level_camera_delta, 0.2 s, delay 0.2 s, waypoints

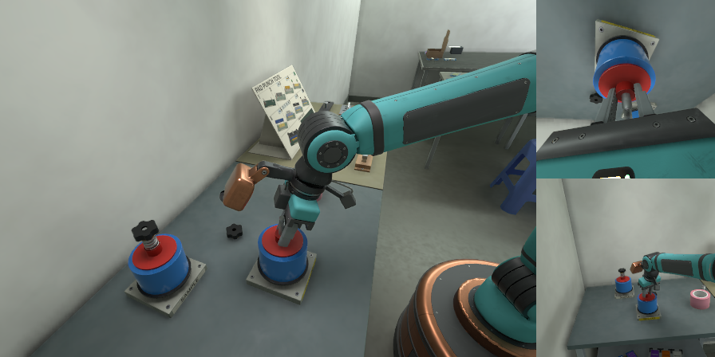R 14 399 372, -32 95 -2, 5 0 -100, 30. Camera 527, -3 56 83, 100 5 0

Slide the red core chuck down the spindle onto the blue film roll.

R500501500500500500518
